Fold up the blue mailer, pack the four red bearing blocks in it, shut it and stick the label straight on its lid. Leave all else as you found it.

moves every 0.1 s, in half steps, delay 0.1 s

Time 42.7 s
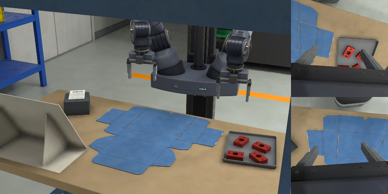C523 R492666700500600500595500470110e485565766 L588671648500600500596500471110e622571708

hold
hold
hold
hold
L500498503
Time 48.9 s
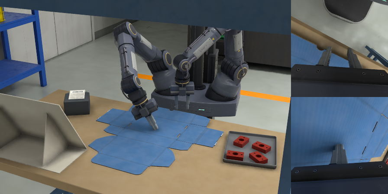C523 R508710659547588489588453496000e472619732 L541709704502600505600498496040e594597717

L491508480
L492492481
L494482485
L491468480
R503526505 L487456471497500500500
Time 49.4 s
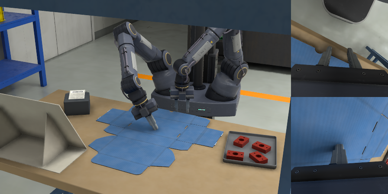C523 R508710659547588489588453496000e472619732 L540709702503600506600497495039e594598716

L483448460496504502500
L478444445495512503500
L472450427492522506500
L468466416488530508500
L471488416482532509500
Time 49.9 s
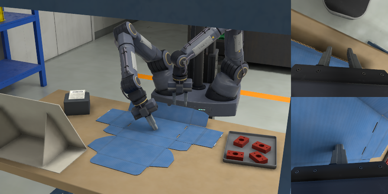C523 R507710658546588488588453496000e472619732 L535696691501600503598500482040e596598714

L475508427478528508500
L477518434478528508500
L479526441478524508500
L481532451478518508500
L494512479490504502500
